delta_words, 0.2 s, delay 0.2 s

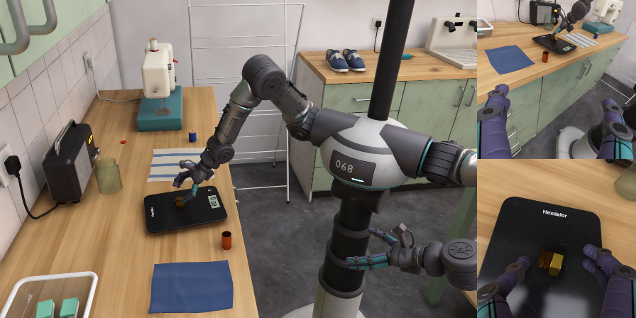R -158 601 836, -65 75 -10, -41 -24 88, 50, tips 0 -31 96, 8 31 97, -8 30 97. L 242 508 528, -72 36 60, 61 -10 79, 83, tips 0 50 96, 8 -49 97, -8 -49 97. Camera 671, 0 51 86, 100 0 0

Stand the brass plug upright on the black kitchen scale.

R left 1 up 2 tipaway 10 ccw 10 tipright 9 open 1t500500500i500500500m500501500 L right 0
